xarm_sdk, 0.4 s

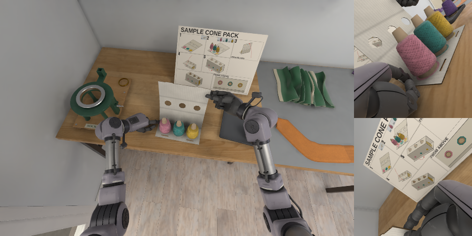R 589 -209 197, 38 92 -1, 78 -33 -52, 0, tips 14 40 124, 21 51 125, 5 45 63, -12 42 56, -28 40 51. L 585 68 -11, 13 -30 -95, -37 87 -32, 0, tips 33 -78 95, 26 -110 121, 5 -40 64, -11 -38 59, -27 -36 55. Base. Camera 224 -12 731, 47 -8 -88, -18 -98 0
right.set_servo_cartesian([589.4, -209.5, 197.5, -91.1, -58.4, -21.5])
right.set_gripper_position(0)
right.move_thumb(14.4, 40.4, 124.0)
right.move_index(20.8, 51.3, 124.6)
right.move_middle(5.0, 44.7, 63.5)
right.move_ring(-11.7, 42.2, 56.3)
right.move_little(-27.6, 39.6, 51.2)
left.set_servo_cartesian([585.0, 67.8, -11.4, -161.1, 0.0, -157.0])
left.set_gripper_position(0)
left.move_thumb(33.0, -78.5, 94.7)
left.move_index(26.4, -109.8, 121.3)
left.move_middle(5.0, -40.3, 63.5)
left.move_ring(-11.2, -37.7, 59.0)
left.move_little(-26.9, -36.4, 54.8)
base.move(0.0, 0.0, 0.0)

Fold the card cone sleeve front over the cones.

right.set_servo_cartesian([520.1, -183.1, 201.3, -92.6, -83.8, -17.9])
right.move_thumb(16.1, 49.2, 121.1)
right.move_index(20.0, 43.8, 121.5)
right.move_middle(5.0, 44.7, 63.4)
right.move_ring(-11.6, 42.2, 56.3)
right.move_little(-27.3, 39.3, 51.7)
left.set_servo_cartesian([582.9, 68.6, -15.3, -162.1, 0.1, -156.9])
left.move_thumb(33.5, -78.1, 94.9)
left.move_index(26.4, -103.7, 123.3)
left.move_ring(-11.0, -37.8, 58.9)
left.move_little(-26.7, -35.6, 55.1)
base.move(0.1, 0.1, 0.0)
